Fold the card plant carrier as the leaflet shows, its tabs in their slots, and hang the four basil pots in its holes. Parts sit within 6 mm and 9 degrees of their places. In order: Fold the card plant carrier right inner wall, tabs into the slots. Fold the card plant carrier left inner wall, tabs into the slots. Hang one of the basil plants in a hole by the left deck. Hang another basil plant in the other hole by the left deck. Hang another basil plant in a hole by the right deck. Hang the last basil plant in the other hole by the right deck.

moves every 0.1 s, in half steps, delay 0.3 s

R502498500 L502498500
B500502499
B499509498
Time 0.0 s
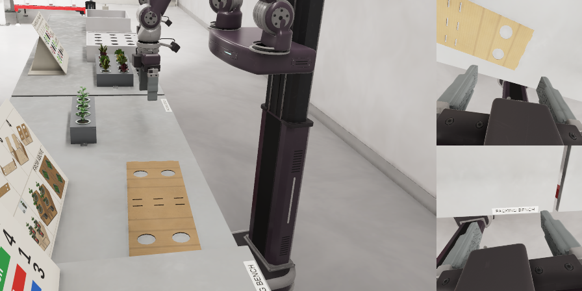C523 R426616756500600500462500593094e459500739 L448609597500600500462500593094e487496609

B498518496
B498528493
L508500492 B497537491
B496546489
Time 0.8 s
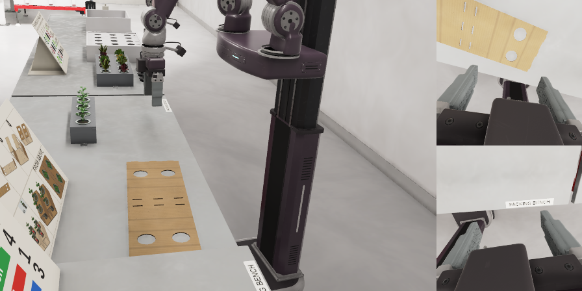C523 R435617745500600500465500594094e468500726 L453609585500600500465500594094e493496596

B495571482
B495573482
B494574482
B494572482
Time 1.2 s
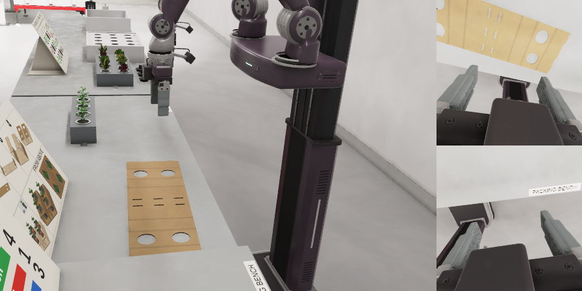C523 R450617726500600500469500595094e481500706 L460609566500600499469500595094e500496575

B495569483
B495566484
B495560485
B496554486
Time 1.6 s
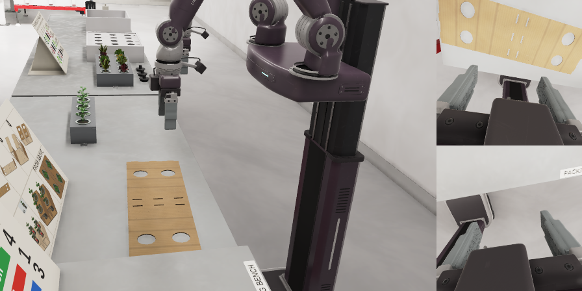C523 R468616700500600500475500597094e496500682 L469609539500600500475500597094e508496550

B497547488
B497540490
B497531492
R503500503 B498522495
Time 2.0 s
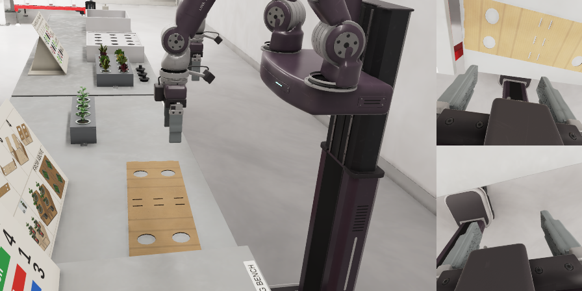C523 R479616681500600500479500598094e508500661 L474609520500600500479500598094e514496528

B499512497
hold
hold
hold
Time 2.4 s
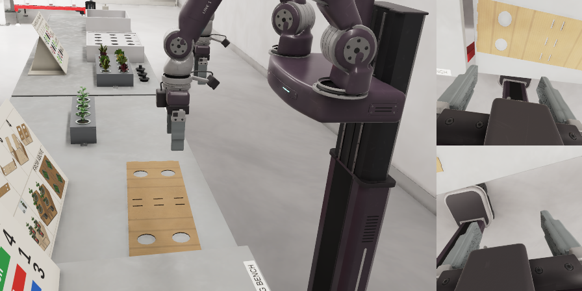C523 R485616671500600501481499598094e514500649 L476609510500600500481500598094e517496517

hold
hold
hold
hold
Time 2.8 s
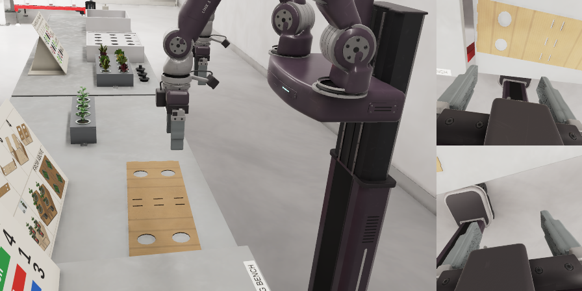C523 R485617672500600500481500598094e514500648 L476609511500600500481500598094e517496516

hold
hold
R483514465498500500460 L498528515513500503460
R466528430496500499460 L491558529526500506460
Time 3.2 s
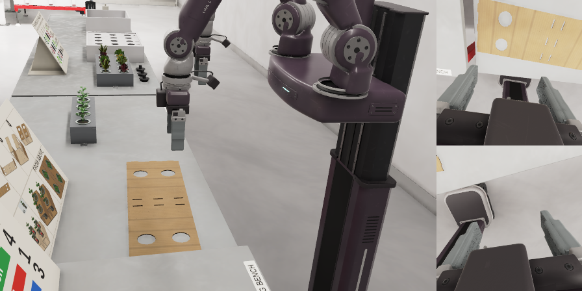C523 R485616671500600500481500598094e514500648 L476609511500600500481500598094e517496516

R455536412496500499467 L488574532533500506460
R450534412496500499500 L486574533535500508460
R453534413494500500500 L486572535535500508460
R458534416 L489572538535500508483
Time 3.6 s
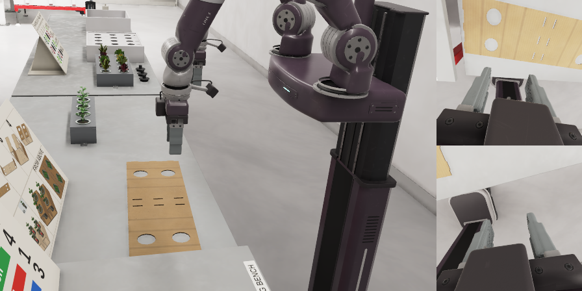C523 R480620663501600498481502598044e510502646 L474617515498599511481489598049e514500514

R458536416494500501500 L490578542533498508500
R453534415494500501500 L488584542531498509500
R451534415494500501500 L485586539527500508500
R453538413494500501500 L483588539524500506500
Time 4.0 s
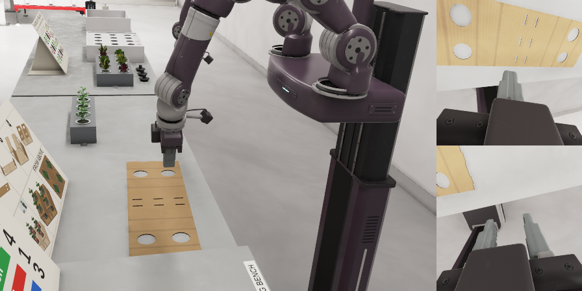C523 R470628645502600496481505598044e501508638 L471633523494594535482465592000e507515509

R456544418494500500500 L483586539520498507500
R460552426492500500500 L489580538518498506500
R467566436 L496552524
R472578445494500501500 L498518509
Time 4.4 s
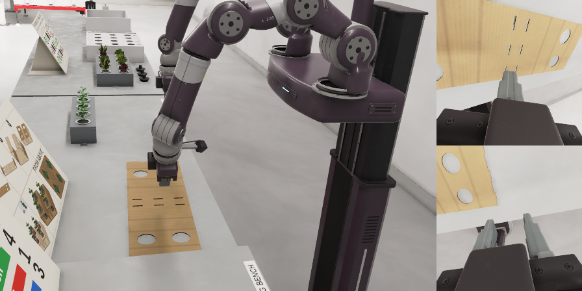C523 R461636628502600492481508598044e492516628 L467651531492586551483448584000e502537507

R475586453494500501500 L500500502501498504500
R479582460494500501500
R490554476 L502498500
R496520491
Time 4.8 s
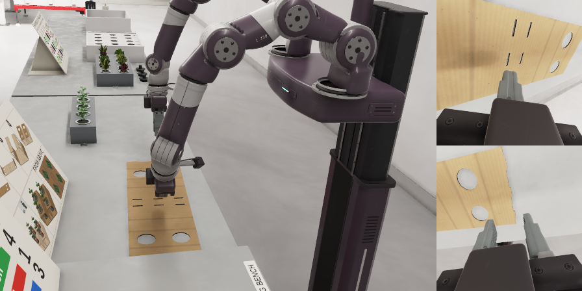C523 R453651615504599489481512598044e485530620 L466660535490582556484443581000e501550508

hold
hold
hold
R502498500
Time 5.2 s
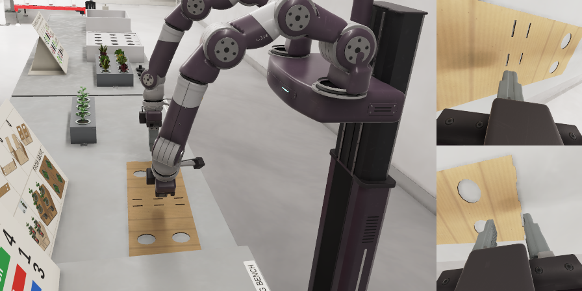C523 R451661611504599487481514597044e483542618 L466660535489582556484443580000e502550508

hold
R504496499 L502496500
hold
hold
hold
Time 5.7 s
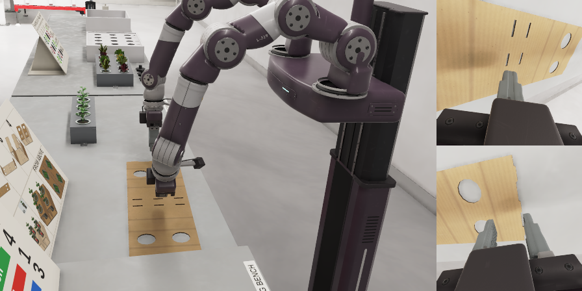C523 R451661611503599486481514597044e483542618 L466660535489582556484443580000e502550508

hold
R498536500 L498538499500502500500
R496568501498498500500 L493572498500504500500
R498566500 L498566499
R500538500 L500536498
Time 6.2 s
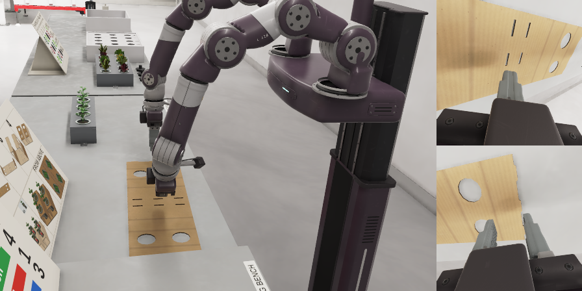C523 R451660611503599486481514597044e483542618 L466660535489582556484443580000e502550508

R504518499 L502520500
R506510499 L505516503
R504506493500500502500 L503514503
R501502487 L503512505
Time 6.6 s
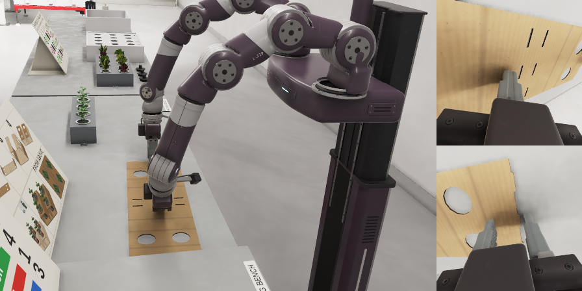C523 R450672611504599486480515597044e482554618 L465671535490582557485443581000e501562508

R500500485
R500496485
R503484487
R505472486
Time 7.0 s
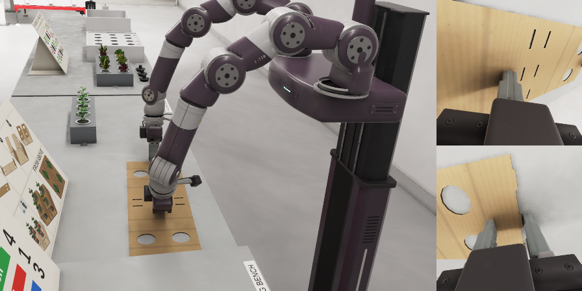C523 R451673610502599486480514597044e482555617 L465672535489582557486442581000e502564508

R507464480
R507464471
R510472466498500499507
R510484468
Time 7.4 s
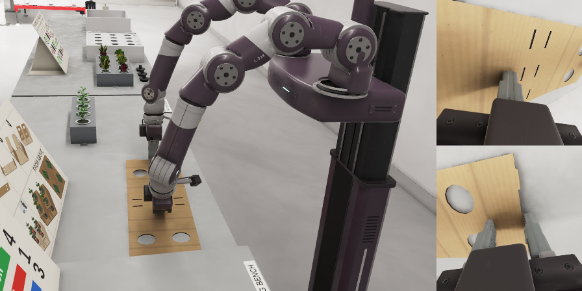C523 R451671609502599487481513597046e482552616 L464672535490582556485443581000e502564508

R499500502498500499500
R492518535 L505512503
R492532541
R495536528
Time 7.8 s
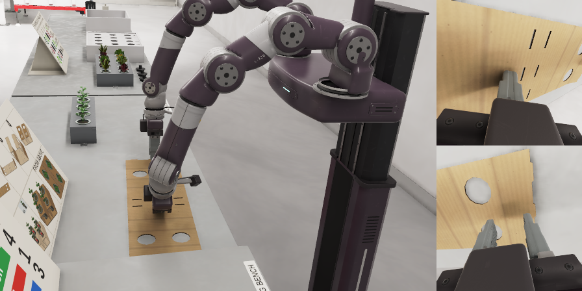C523 R452665604502599487481513597044e482546613 L464672535489582556485443581000e502564508

R497528513
R499520504
R500510502
hold
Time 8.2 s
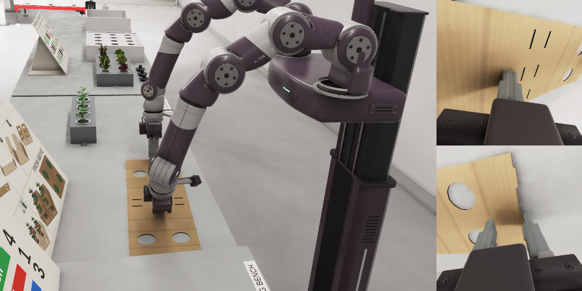C523 R451671610503599486480514597044e482552617 L464672535489582557486442580000e502564508

hold
hold
R502496491
R504490484
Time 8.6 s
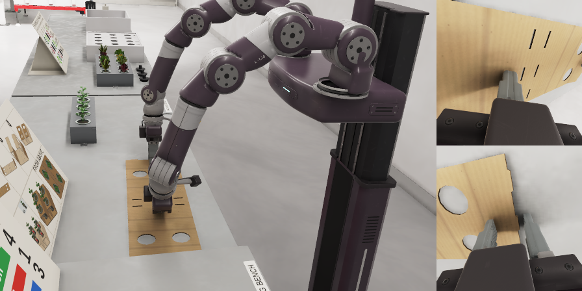C523 R451673611503599486480514597044e482555618 L464672535489582557486442580000e502564508

R506476476
R507464471502500500500
R509464463508500500500
R513474453517500502500
R513490455526498504500
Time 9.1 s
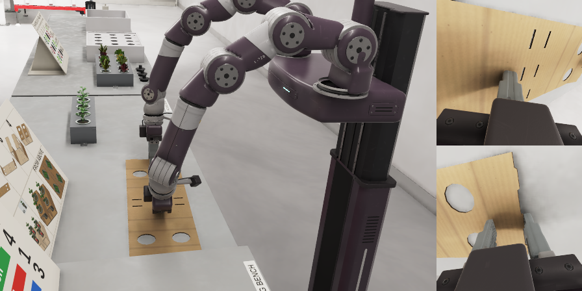C523 R451671609502599487481514597046e482552616 L464672535489582557486442580000e502564508

R510500460532498504487
R509506469534500506500
R506506476537500507476
R502504491539500508500
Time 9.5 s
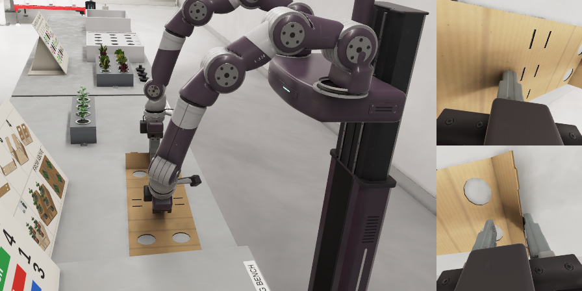C523 R453665602500600499480501598045e482545606 L464672535489582556486443581000e502564508

R499500502537500509500
R499498504524500506500
hold
hold
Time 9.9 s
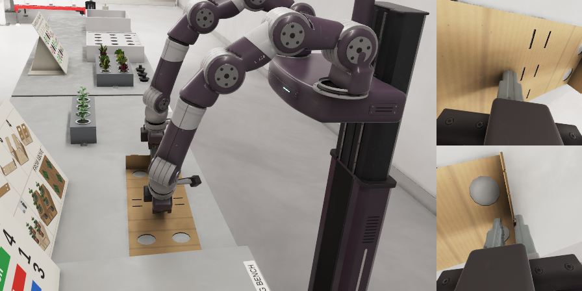C523 R454666597496598522481478596021e486548592 L464672535489582557486442580000e502564508

R500500500500498500479
hold
R500500500
hold
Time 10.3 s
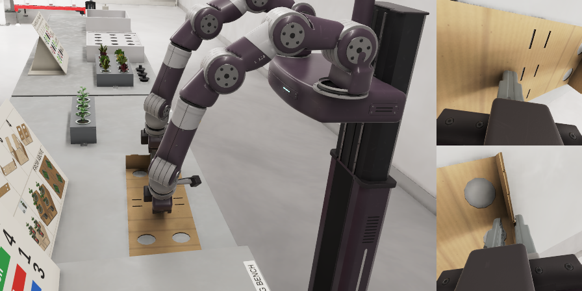C523 R454666598493593535482464592021e488551589 L464672535489582557486442580000e502564508

R500500502504500501500
R500502498517500504500
R501504496533500506500
R502506493539500508500
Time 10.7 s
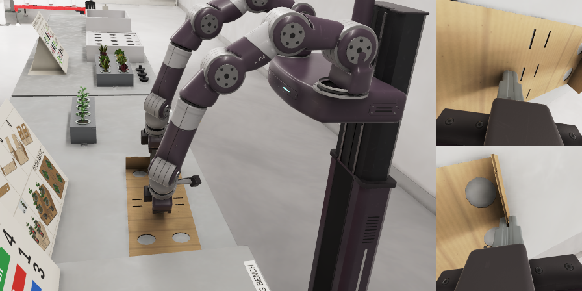C523 R454666598493593535481464592002e488551589 L464672535489582557486442580000e502564508

R504500493537500507500
R502472493513500503500
R504442491489500499500
R507422478479500497500
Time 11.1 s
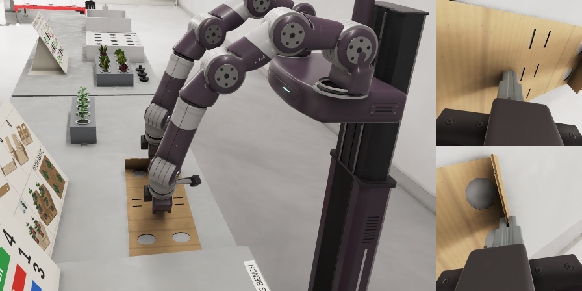C523 R454666597489585552484447583002e491558582 L464672535489581557486442580000e502564508

R510420460481500497500
R511436448484500496500
R510458444487500497500
R510478450491500498500
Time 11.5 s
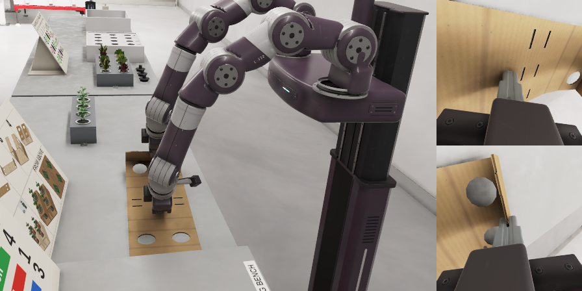C523 R454659595489584553483446582002e492548581 L464672535489581557486442580000e502564508

R507484457
R506470466494500500500
R505450472494500500500
R505448472494500500500
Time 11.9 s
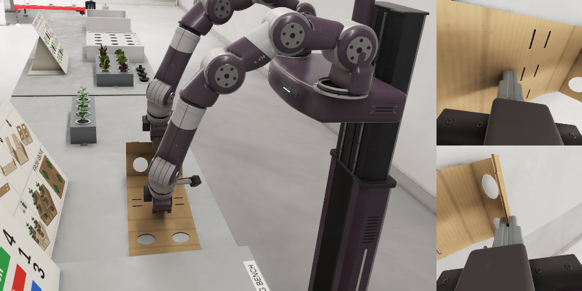C523 R457647584491588546483453587002e495538578 L464672535489582557486442580000e502564508

R506458467496500499500
R508470465
R505480472498500499500
R497498513493500498500
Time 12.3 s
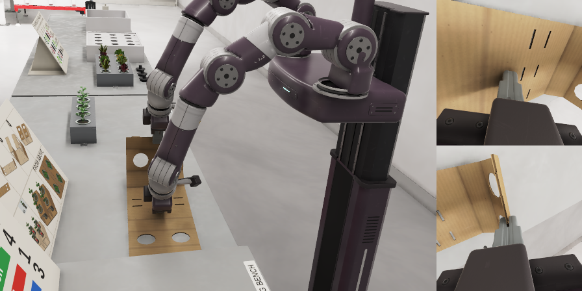C523 R458639578491590543483457588002e497531576 L464672535489581557486442580000e502564508

R488520559487500497522
R483542585483500496500
R485546585478500495527
R493504551469500493500
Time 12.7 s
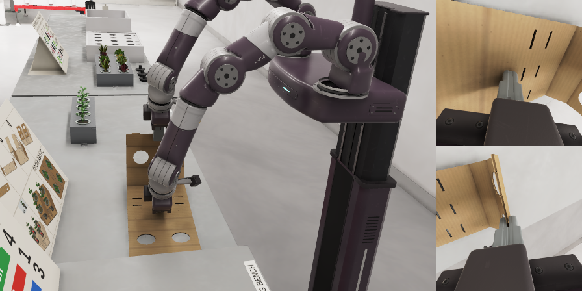C523 R459635574492591540482459589002e498528575 L464672535489581557486442580000e502564508

R499454519465500492500
R495442528466500494500
R489466561465500492525
R484492583465500492500
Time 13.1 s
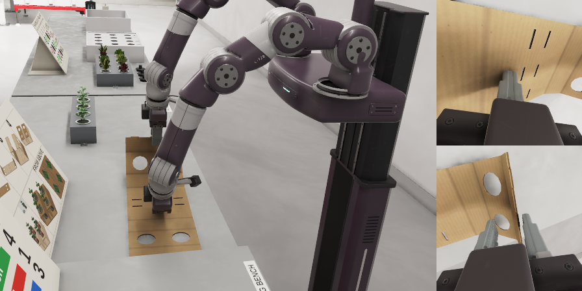C523 R456643589494596528481471594041e492527589 L464672535489581557486442580000e502564508

R484514583467500492528
R487534563467500494500
R492552541467500494500
R497564521467500494500
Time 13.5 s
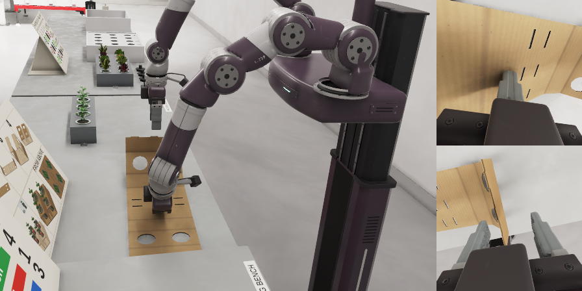C523 R453634600500600500480500598066e490518605 L464672535489581557486442580000e502564508

R500566506470500495500
R501544498481500497500
hold
hold
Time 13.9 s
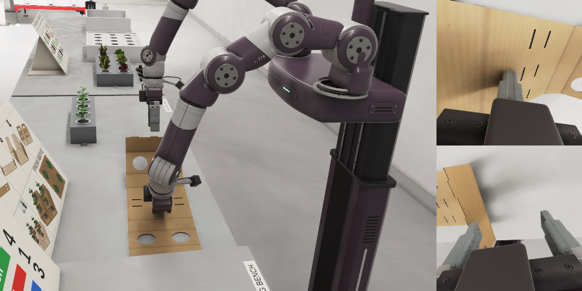C523 R451644610505597476481524595094e485530621 L464672535489582557486442580000e502564508

hold
hold
hold
R500500500
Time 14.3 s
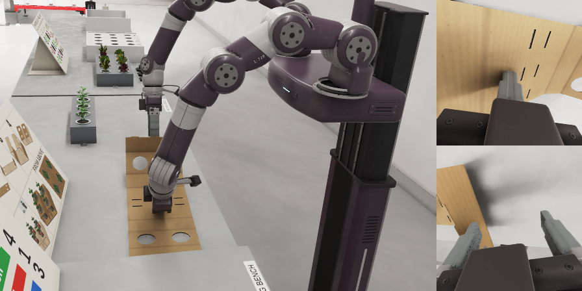C523 R451650610506594468482533593094e484537624 L464672535489582557486442580000e502564508

hold
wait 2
R502540493494500500500
R504574483489500499500
R509562463487500497500
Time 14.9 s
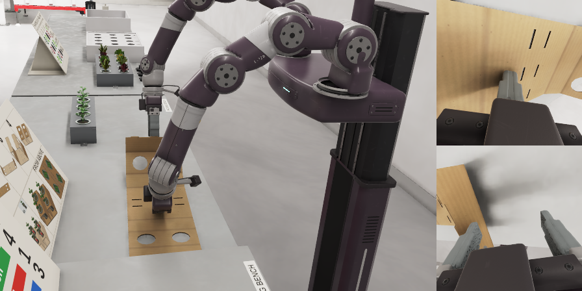C523 R451650610506595468481533593094e484537624 L464672535489582557486442580000e502564508

R512524441487500499500
R516486424483500498500
R517466415478500495500
R519476413478500495500
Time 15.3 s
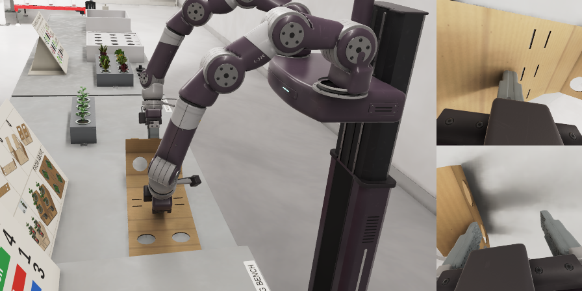C523 R452660606508592462482539590094e483548624 L464672535489582557486442580000e502564508

R519502413483500496500
R519530421500500500500
R516546432517500504500
R513546447526500506500
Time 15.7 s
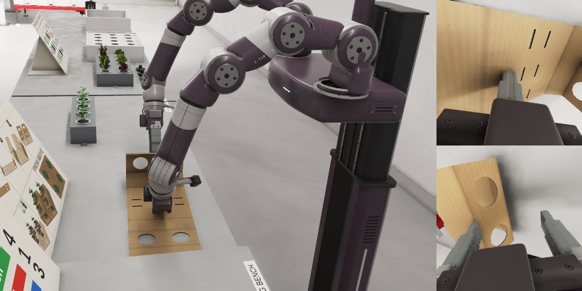C523 R455656590510586450483551584094e483546618 L464672535489582557486442580000e502564508

R511536456526500506496
R510500452522498505500
R514468441517498504496
R514458432511500503500
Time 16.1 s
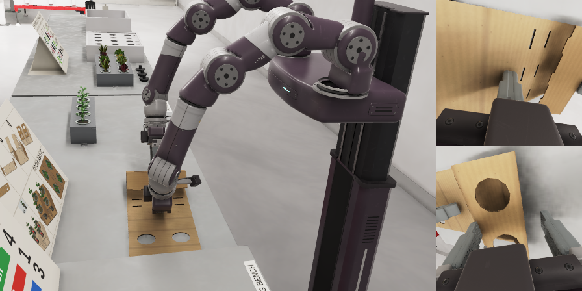C523 R458664574508591458482542589094e484550605 L464672535489582557486442580000e502564508

R515476436504500501496
R506506476504500499500
R497530519506500500500
R495530528
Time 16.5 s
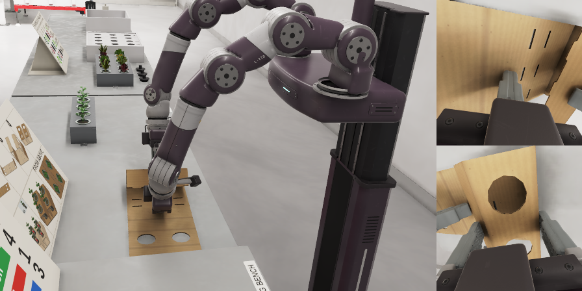C523 R461659562505595469481532593085e487544592 L464672535489582557486442580000e502564508

hold
hold
R500498500500500500497
R500498500500500500509
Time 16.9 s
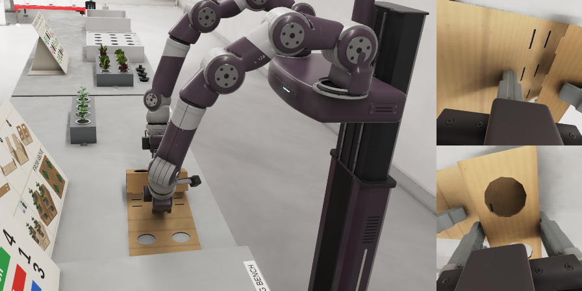C523 R460663563505596472481529594084e487546590 L464672535489582557486442580000e502564508

R500500500500500500496
R500500502500500500496
R500500502500500500496
hold
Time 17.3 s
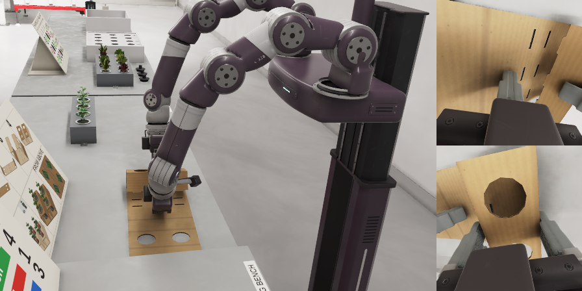C523 R460663563506596471481529594083e487547591 L464672535489582557486442580000e502564508

R502498500500500500496
hold
R501500498502500501496
R504504493513500503500
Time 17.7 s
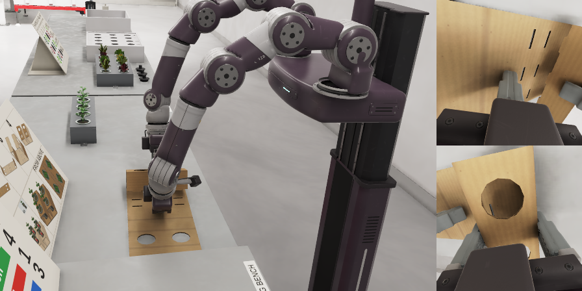C523 R460664564506596471481529594077e487547591 L464672535489582557486442580000e502564508

R504506484524500504500
R503504487517500504500
R502502491
R501500496498500500500
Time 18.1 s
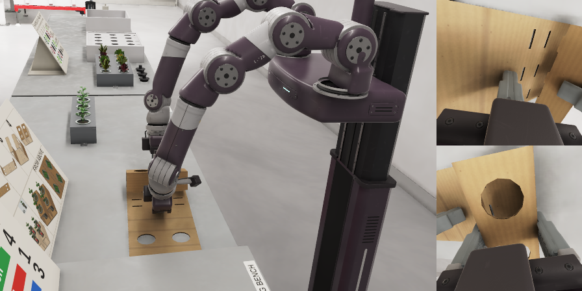C523 R460664563504597477481523595076e487546589 L464672535489582557486442580000e502564508

hold
hold
R502504493507500502500
R504508491515500502500
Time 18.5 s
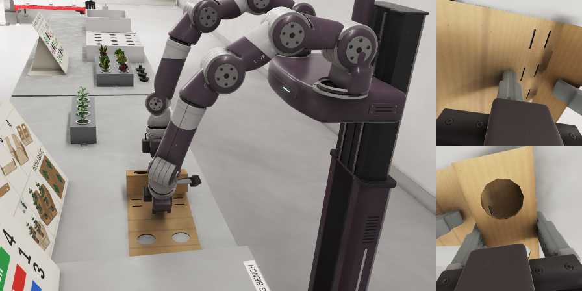C523 R461664562503599484481517597076e487545584 L464672535489582557486442580000e502564508

R503508487517500504500
R503508487517500504500
R503510489515498502500
R502510493511498503500
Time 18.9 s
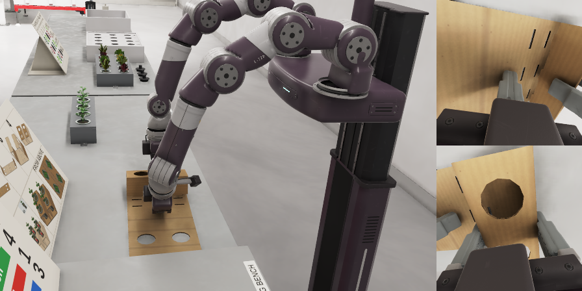C523 R461665561502600492481508598076e487545581 L464672535489582557486442580000e502564508

R501506498509498502500
R500504500507500502500
R499506504
R500508506
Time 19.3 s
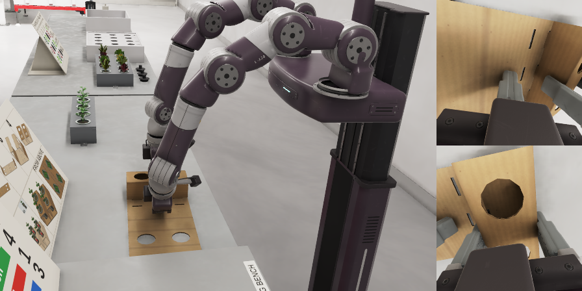C523 R461666560499600504481496598076e489547575 L464672535489582557486442580000e502564508

R500508506504500501500
R498506509509500502500
R498510509
R499514511
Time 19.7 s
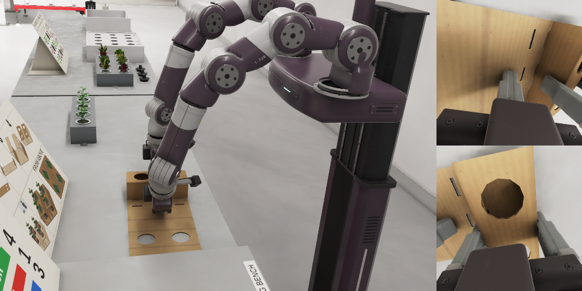C523 R461666560499600505481495598076e490548574 L464672535489581557486442580000e502564508

R500514508502498500500
R500514506500498500500
R500516502500500500500
R500518500
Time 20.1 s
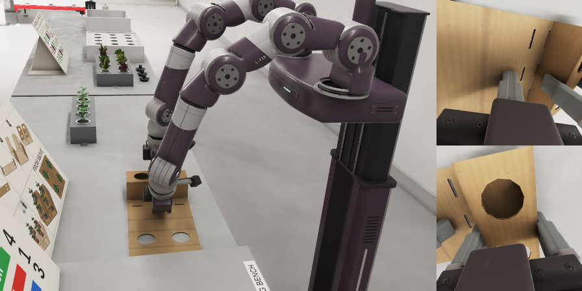C523 R461667561498600507481493598077e490548574 L464672535489581557486442580000e502564508

R502514500
R502512500
R502510500498500499500
hold
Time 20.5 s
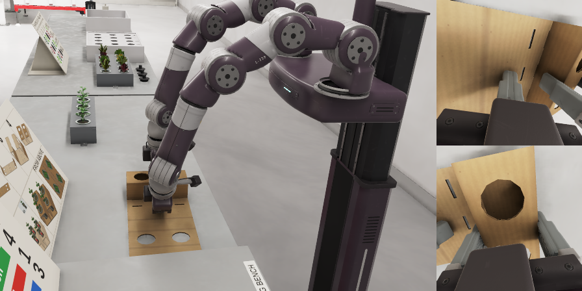C523 R461667561498600508480492598077e490549574 L464672535489581557486442580000e502564508

hold
R500500500500500500500
hold
hold
hold
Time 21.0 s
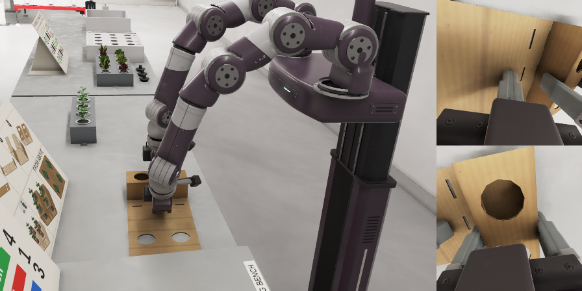C523 R461667561498600508480492598077e490549574 L464672535489582557486442580000e502564508

hold
R500498500
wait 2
R500498500500500500516
hold
R502500501
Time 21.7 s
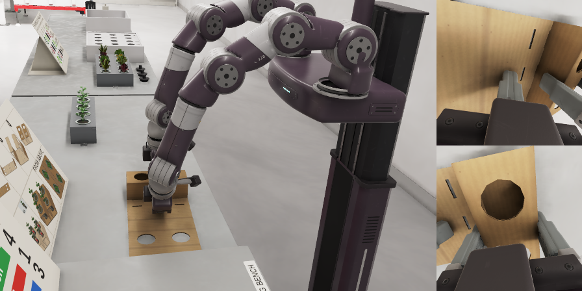C523 R461667561498600508480492598077e490549574 L464672535489581557486442580000e502564508

R502498501493500498500 L508492490
R502494501484500496500 L512462466498500499540
R499492519484500496500 L514446443491500498540
R495494545 L517450428481500497540
